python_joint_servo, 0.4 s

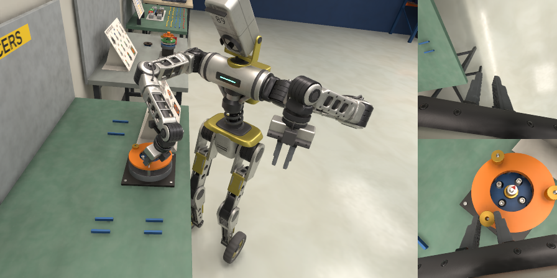R joints 93 3 -111 73 -92 99 158, 471 -81 115, -1 -50 -86, -100 1 0, 25. L joints 123 67 -98 94 -80 106 -139, 431 384 353, 12 3 -99, -24 97 0, 20. Torso joints 475. Base. Camera 1076 531 824, -71 -42 -56, -58 81 12
right.servo_j([1.619, 0.060, -1.935, 1.268, -1.603, 1.733, 2.765])
right.gripper.move(0.025)
left.servo_j([2.152, 1.168, -1.715, 1.635, -1.395, 1.856, -2.431])
left.gripper.move(0.020)
torso.move(0.475)
base.move(0.000, 0.000, 0.000)

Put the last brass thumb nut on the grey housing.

right.servo_j([1.596, 0.054, -1.947, 1.257, -1.618, 1.712, 2.768])
right.gripper.move(0.000)
